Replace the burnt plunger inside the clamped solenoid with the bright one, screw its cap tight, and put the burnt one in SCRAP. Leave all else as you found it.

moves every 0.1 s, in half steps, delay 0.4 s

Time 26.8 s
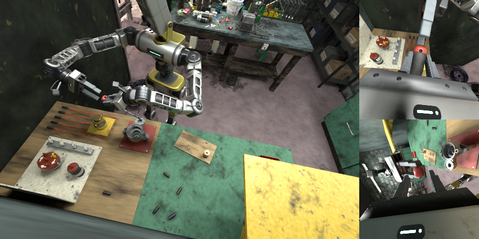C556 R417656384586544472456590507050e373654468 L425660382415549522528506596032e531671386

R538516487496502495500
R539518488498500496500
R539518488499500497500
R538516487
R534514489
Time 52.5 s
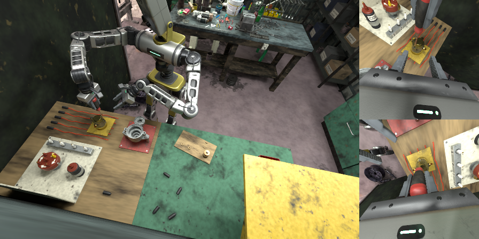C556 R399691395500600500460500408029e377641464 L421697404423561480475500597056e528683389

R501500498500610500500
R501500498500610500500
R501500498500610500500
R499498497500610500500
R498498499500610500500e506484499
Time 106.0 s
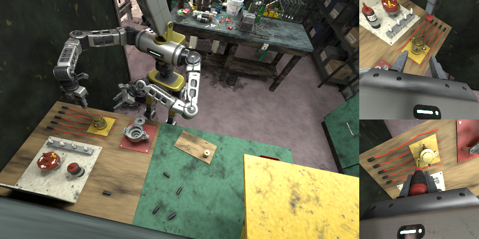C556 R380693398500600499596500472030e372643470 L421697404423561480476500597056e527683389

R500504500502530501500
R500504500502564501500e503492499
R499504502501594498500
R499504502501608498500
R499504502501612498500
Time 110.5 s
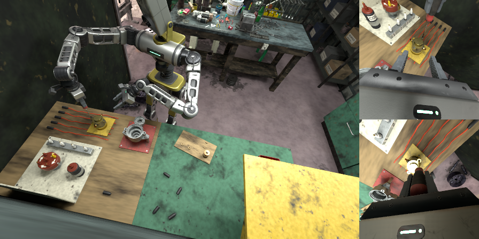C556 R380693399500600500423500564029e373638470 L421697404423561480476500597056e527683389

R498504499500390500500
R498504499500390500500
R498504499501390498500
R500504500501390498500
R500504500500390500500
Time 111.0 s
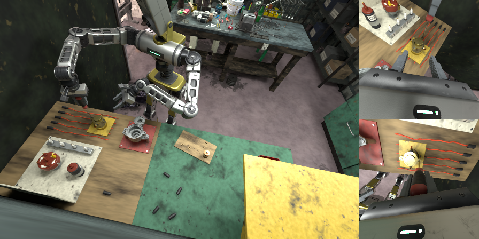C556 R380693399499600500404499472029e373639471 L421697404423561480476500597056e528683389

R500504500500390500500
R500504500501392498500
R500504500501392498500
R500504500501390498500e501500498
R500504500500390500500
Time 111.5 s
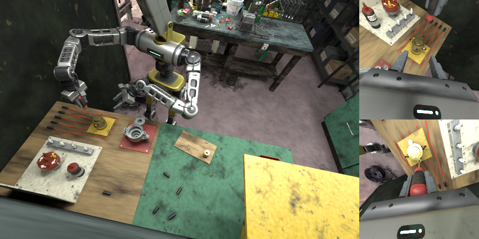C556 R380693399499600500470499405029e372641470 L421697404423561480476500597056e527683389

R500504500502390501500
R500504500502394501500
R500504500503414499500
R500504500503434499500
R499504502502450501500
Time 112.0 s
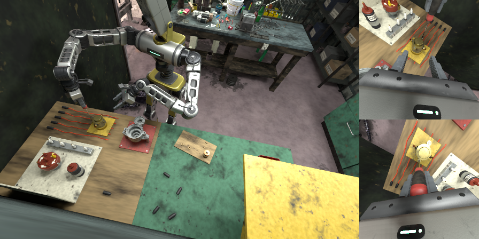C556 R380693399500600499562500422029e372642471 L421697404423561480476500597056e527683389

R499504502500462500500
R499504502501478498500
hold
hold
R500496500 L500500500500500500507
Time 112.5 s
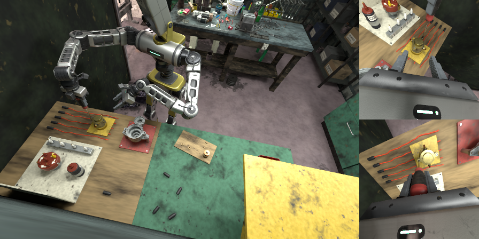C556 R380693398499600499597500475029e372643470 L421697404423561480476500597056e527683389

R499486502
R492472502
R485464504 L497502501
R474466507 L488510497
R466476508 L477520494
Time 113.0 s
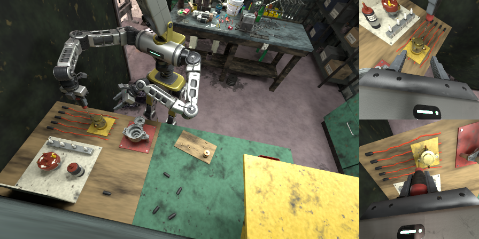C556 R380692398500600500598500481029e372643470 L421697404423561481476500597063e527683389

R468488508 L462530492
R478496504 L450538488
R483498503 L444546487
R486498503 L442546485
R488498504 L442546485
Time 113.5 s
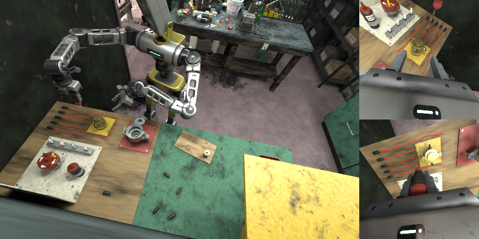C556 R374685400500600500598500481029e372640471 L417699403423561480476500597063e526684390

R488498504 L444546487
R488498504 L446546488
R489500502 L448542487
R492500502 L457536488
L467530492
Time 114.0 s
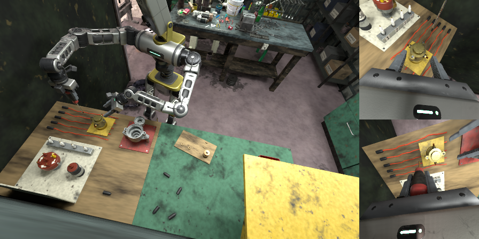C556 R370684401500600500598500481029e371640472 L402711400424561481476500597063e515688394

L473526494
R500498500 L479522496
L486514496
L492508497
L496504499
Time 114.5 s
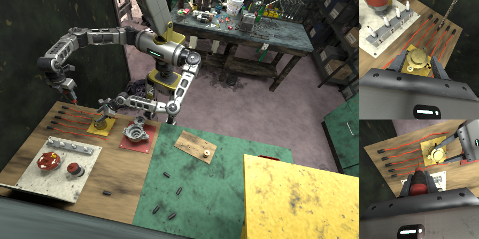C556 R368684401500600500598500481029e371640473 L391721397423561481476500597063e505691399

R500500500
hold
L500500500500500500460
L500500500500500500460
L500500500500500500460
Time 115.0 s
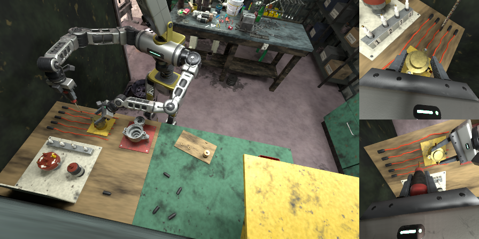C556 R368684401500600500598500481029e371640473 L388724396423561481476500597063e502691401

L500500500500500500490
L500500500500500500490
L500500500500500500490
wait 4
L500496500
L500490500
L500480500
L500470500
L503472499e499482490
L500472500
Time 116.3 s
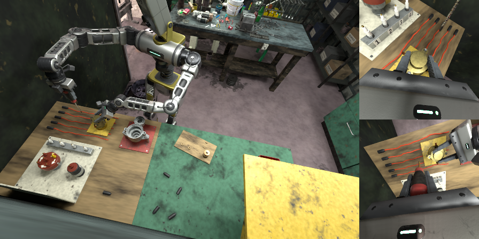C556 R368684401500600500598500481029e371640473 L388724396423561481476500597043e502691401

L500478500
L500486500
hold
hold
hold
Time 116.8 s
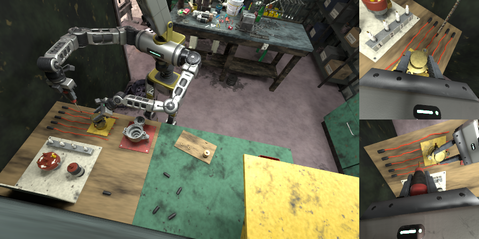C556 R368684401500600500598500481029e371640473 L388717396423561481476500597043e501688399

L508492491
L520484477
L538472458
L552468444500498500500
L563470431
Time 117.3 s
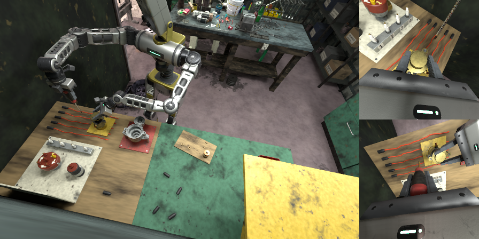C556 R368684401500600500598500481029e371640473 L388716396423561481476500597043e501687399

L569476426
L574486422
L574492422500498500500
L574498422e568482485
L574504422e567482490
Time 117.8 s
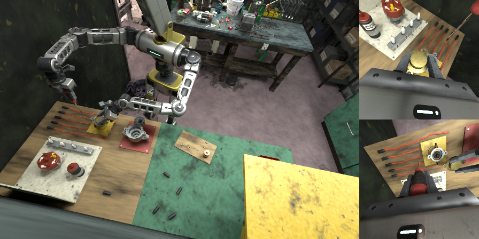C556 R368684401500600500598500481029e371640473 L400709382424561480475500597043e512684392

L576512423500498500500
L576518426
L575526427500498500500
L574532429
L572542435500498500500
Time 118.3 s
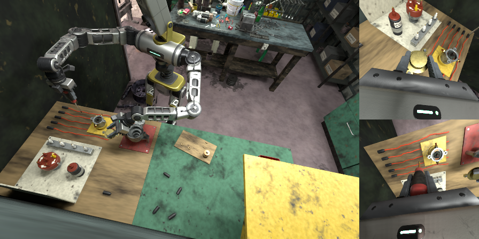C556 R368684401500600500598500481029e371640473 L420708361424561479474500597043e531679388

L570552439
L566562445
L560570454498498499500
L549574466
L537572477
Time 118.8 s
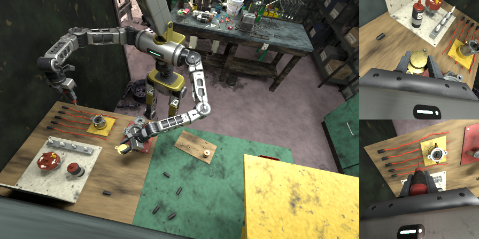C556 R368684401500600500598500481029e371640473 L440717343424561478472500596043e544680389

L523560487
L512546493
L504534498
L500528500
L500520500
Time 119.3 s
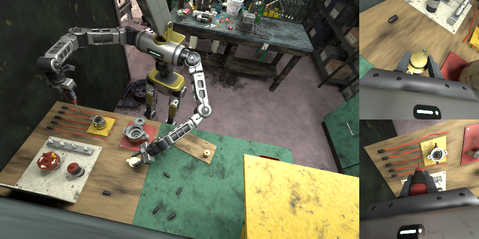C556 R368684401500600500598500481029e371640473 L453736333424561477471500596043e547687393

L500512500
L500506500
hold
hold
hold
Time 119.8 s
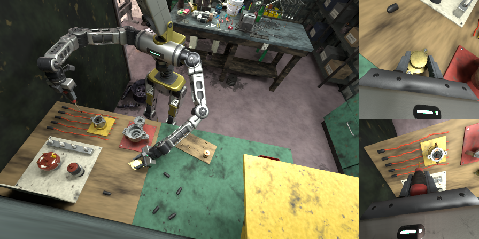C556 R368684401500600500598500481029e371640473 L454744333425561477471501596043e545692395

L500500500500500500519
hold
hold
hold
L502498501
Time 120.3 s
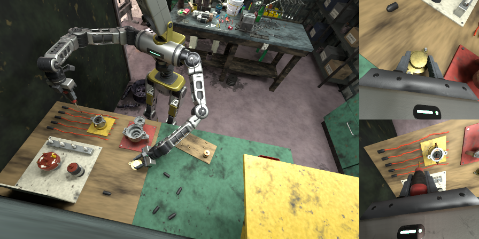C556 R368684401500600500598500481029e371640473 L454744333424561477471501596043e544692395

L506494502
L511486502
L514472507
L516456513500500500472
L504438522500502500500
L487424530
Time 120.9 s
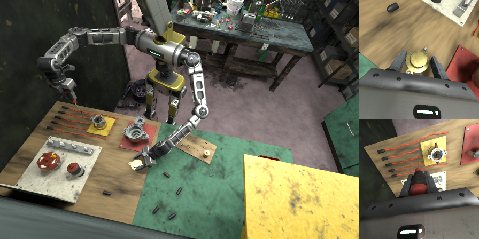C556 R368684401500600500598500481029e371640473 L455743333424561477471501596062e545692395

L468416537501504498500
L459412543
L453410548501504498500
L452416554
L447422558501504498500
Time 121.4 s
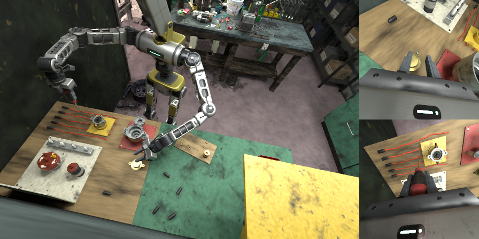C556 R368684401500600500598500481029e371640473 L455728338424561478472501596034e553685394

L445428564501504498500
L442438572500504500500
L439450577500504500500e461480486
L437464580501504498500
L436476585501504498500
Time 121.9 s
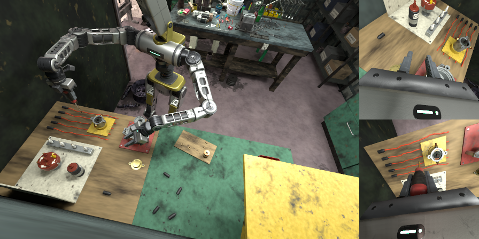C556 R368684401500600500598500481029e371640473 L442706352425563480475501597034e551676390

L437496588501504498500
L435512586501504498500
L438532581501504498500
L441548578500504500500
L448558571500504500500
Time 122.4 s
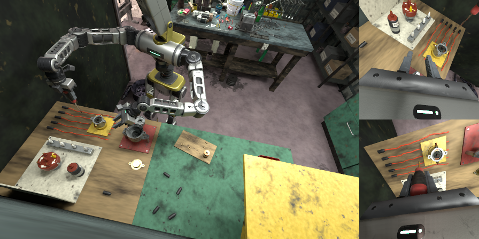C556 R368684401500600500598500481029e371640473 L426696373425564483479501598034e539672386

L453560563501504498500
L466550544
L477536528500502500500
L488518514
hold
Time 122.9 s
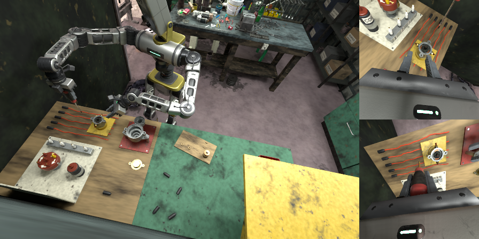C556 R368684401500600500598500481029e371640473 L410707394425565486482500598034e523680389

L499500502
hold
hold
hold
L494504498
L482508498
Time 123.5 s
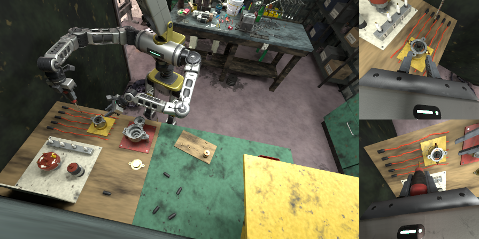C556 R368684401500600500598500481029e371640473 L405713399425565487483500599034e517685392

L467518495e472498505
L457524493
L453526490
L457526493
L463526494
L471524497
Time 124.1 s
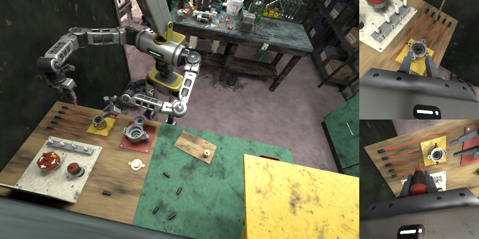C556 R368684401500600500598500481029e371640473 L400716398425565487483500599034e514685393

L478520497
L483516496
L488514497
L491510499
hold
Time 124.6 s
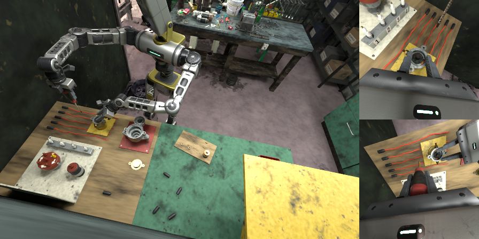C556 R368684401500600500598500481029e371640473 L390723397425565487483500599034e504686397

hold
L501500498500500500466
hold
hold
hold
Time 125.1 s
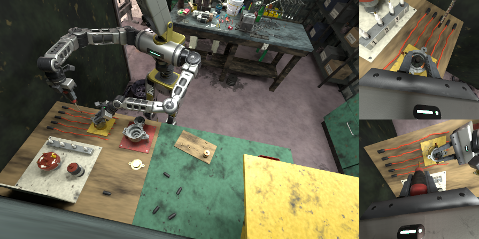C556 R368684401500600500598500481029e371640473 L388725396425565487483500599034e501687398

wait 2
L500490500
L500478500
L499460502
L500446500
L502436501
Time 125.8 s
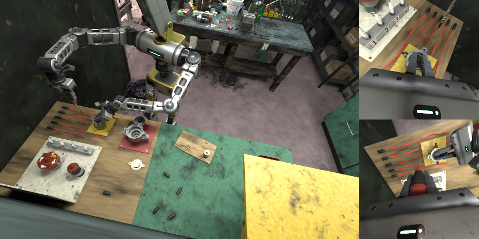C556 R368684401500600500598500481029e371640473 L388725396425565487483500599013e501687398

L507434500
L522438500502498501500
L540446501500494500500
L568454500500490500500
L588460498500490500500e572488471
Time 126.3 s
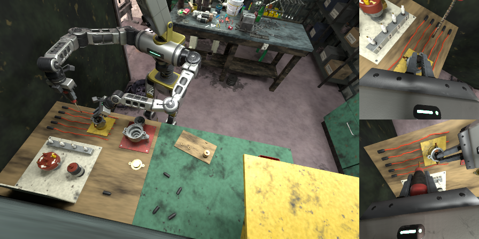C556 R368684401500600500598500481029e371640473 L388713396425565487483500599013e501682396

L599468496500488500500e583490474
L603470494500488500500e585494480
L603476490500488500500e589494485
L605482486500488500500e593492490
L606486482500486500500e596492497
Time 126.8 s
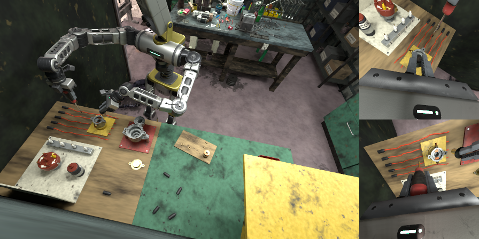C556 R368684401500600500598500481029e371640473 L404700396426565482477500597013e512678390

L605490479501486498500e602490503
L604494474501488498500e605488512
L605498469500488500500e611486521
L604504466500486500500e610482530
L602508462500486500500e610478540
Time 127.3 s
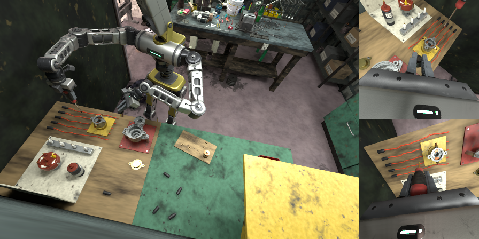C556 R368684401500600500598500481029e371640473 L432694393429565473465501594013e536676387

L599510460500488500500e606472550
L600512459500488500500
L599514456500488500500
L596518454500488500500
L594522450500486500500
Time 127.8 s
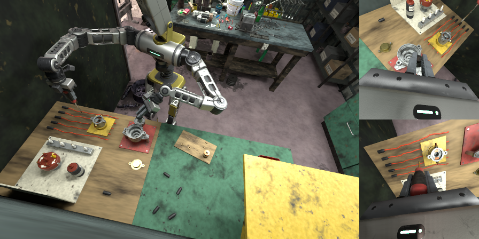C556 R368684401500600500598500481029e371640473 L459695384432565465454500589013e564671393

L595522448500486500500
L593524447501488498500
L591526447501488498500
L587530445500486500500
L588530444498486499500
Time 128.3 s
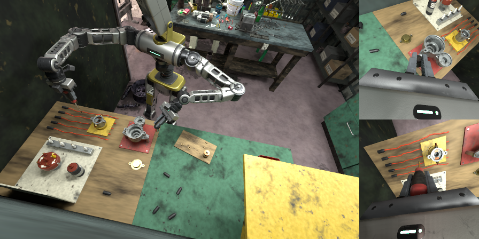C556 R368684401500600500598500481029e371640473 L485699372437565458444500583013e588661410

L588532441498488499500
L585532441500488500500
L581532444500488500500
L573530448500488500500
L554522462500490500500
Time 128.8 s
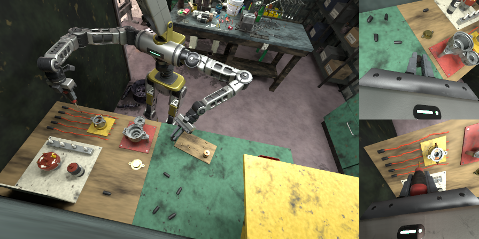C556 R368684401500600500598500481029e371640473 L509707357442565451435500576013e597652423

L536514476
L518504488
hold
L500500500
hold
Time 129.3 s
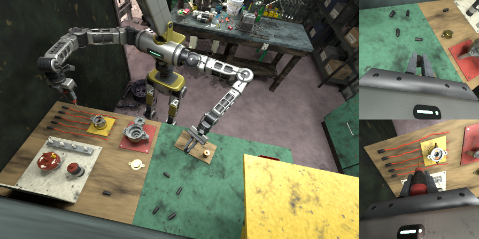C556 R368684401500600500598500481029e371640473 L527714344447565445428500570013e598649425

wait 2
L499508502
L499518502
L500534500
L502546501
L502550501
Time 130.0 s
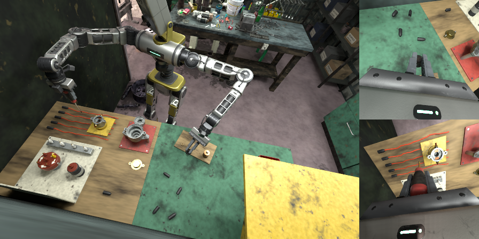C556 R368684401500600500598500481029e371640473 L529715343447565445428500570013e598649425

L499548502
L500540500
L500534500
L503524499
L502514501
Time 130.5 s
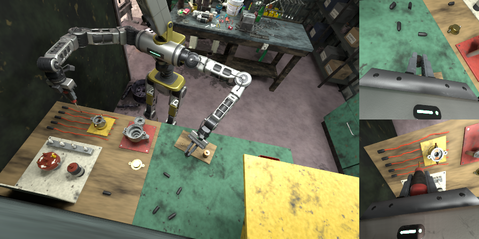C556 R368684401500600500598500481029e371640473 L529726344447565445428500570013e597653422

hold
hold
L500502500500498500521
hold
hold
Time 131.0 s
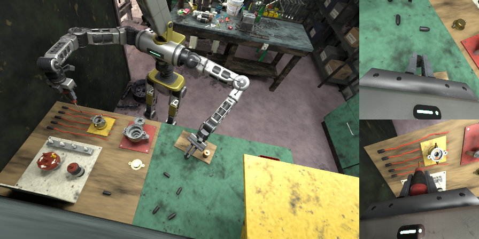C556 R368684401500600500598500481029e371640473 L529733343447565445428500570013e596656420

hold
hold
L502494504
L507486507
L516474513
L524464518500498500500
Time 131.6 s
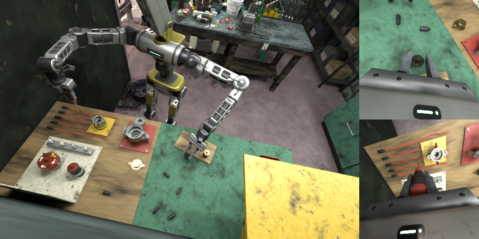C556 R368684401500600500598500481029e371640473 L529733344447565445428500569034e596657420

L536452522500490500500e522460543
L548444522500484500500
L560446526500478500500
L570458535501474498500
L577476547500470500500
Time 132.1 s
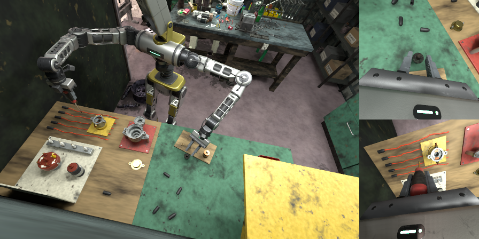C556 R368684401500600500598500481029e371640473 L533727347449565444427500568034e597652423

L583494553502470501500
L581506552502472501500
L573512546500476500500
L554510534500482500500
L537506520502488501500
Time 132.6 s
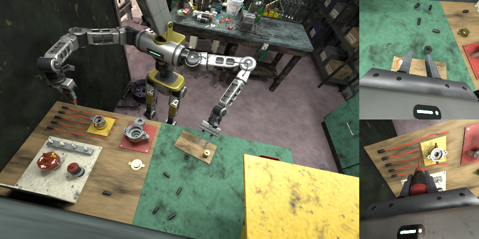C556 R368684401500600500598500481029e371640473 L553716358465565433412500547034e605643447

L518504509500494500500
hold
hold
hold
L498504492
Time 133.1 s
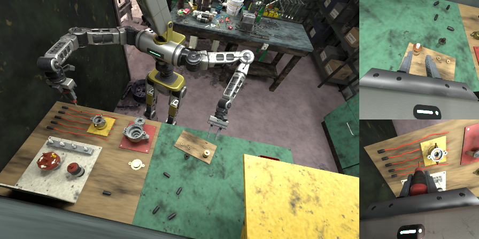C556 R368684401500600500598500481029e371640473 L566718365474565429406500533034e606645460

L497510483
L494518469
L491522460
L487526455
L488528456
L490526464
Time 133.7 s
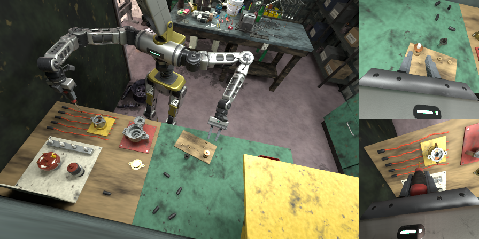C556 R368684402500600500598500481029e371640473 L565719364475565428406500533034e606647460

L492522473
L493520481
L494518484501500498500
L496512488
L498508492
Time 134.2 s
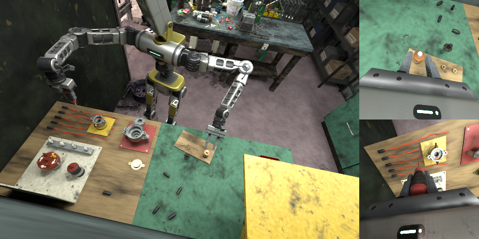C556 R368684401500600500598500481029e371640473 L563726353475565428406500533034e606654448

hold
hold
hold
L500500500500498500466
hold
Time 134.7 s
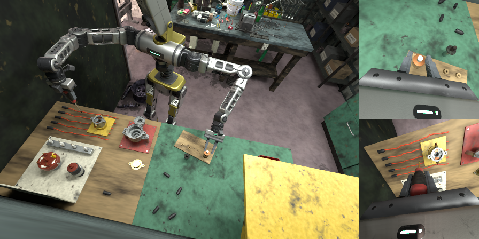C556 R368684401500600500598500481029e371640473 L561730349475566429406501533034e605657443

hold
L503500499500500500500
hold
hold
L500496500
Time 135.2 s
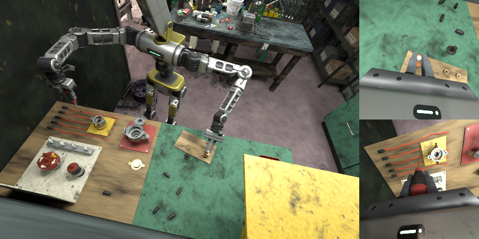C556 R368684401500600500598500481029e371640473 L561730349476566429405500533013e605658443

L499490502
L496476502
L494462501
L496446499
L497436501
L491432503500502500500e502462516
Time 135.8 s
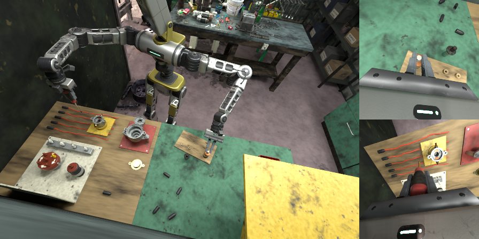C556 R368684401500600500598500481029e371640473 L561729349476566429405500532013e605657443

L478436507499506502500
L452446514499510502500
L428454522500512500500
L410458526500516500500
L401462530500520500500
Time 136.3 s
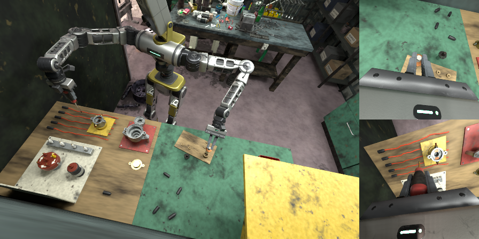C556 R368684401500600500598500481029e371640473 L560715350475566429406500533013e605650447

L395466531499520502500
L393468530499520502500
L391470526500520500500
L391472526500518500500
L392474524499518502500
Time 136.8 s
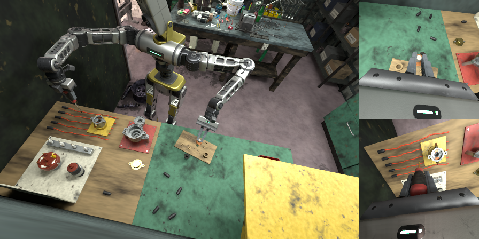C556 R368684401500600500598500481029e371640473 L538702356465566433411500546013e605649443

L392474524499520502500
L391476523500520500500
L389480522500518500500
L389482522499518502500
L389484522499520502500
